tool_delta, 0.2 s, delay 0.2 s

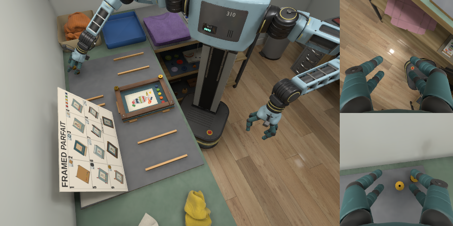R -579 786 833, -64 75 -14, -22 0 98, 57, tips 18 -37 131, 19 37 131, -19 36 131, -19 -37 131. L 377 731 380, -14 97 -20, -82 0 57, 55, tips 19 35 131, 19 -35 131, -19 -35 131, -19 35 131. Base. Camera 1636, 0 84 54, 100 1 0

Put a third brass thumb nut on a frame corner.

R504508511496501504501t500500500i500500500m500501500r500500500 L500500500500500500501t500500500i500500500m500500500r500500500 B500500500
